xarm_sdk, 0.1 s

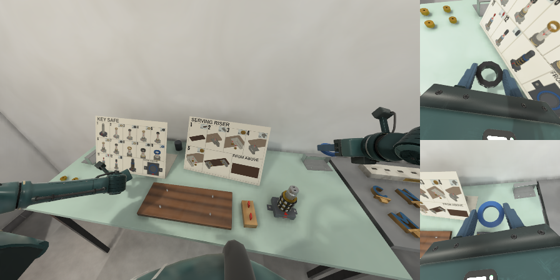R 534 -338 1098, 75 11 -65, 17 -99 3, 57. L 461 514 857, 48 62 -62, 78 -62 -2, 54. Base. Camera 115 13 1404, 79 12 -60, 15 -99 0
right.set_servo_cartesian([533.7, -338.0, 1097.9, 177.6, -49.2, 11.5])
right.set_gripper_position(440)
left.set_servo_cartesian([461.3, 513.7, 857.0, -178.6, -51.8, 50.6])
left.set_gripper_position(420)
base.move(0.0, 0.0, 0.0)

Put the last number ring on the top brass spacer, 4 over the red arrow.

right.set_servo_cartesian([533.4, -338.2, 1098.2, 177.6, -49.2, 11.5])
right.set_gripper_position(363)
left.set_servo_cartesian([462.3, 461.5, 868.0, -178.1, -51.4, 40.7])
left.set_gripper_position(343)
base.move(0.0, 0.1, 0.0)
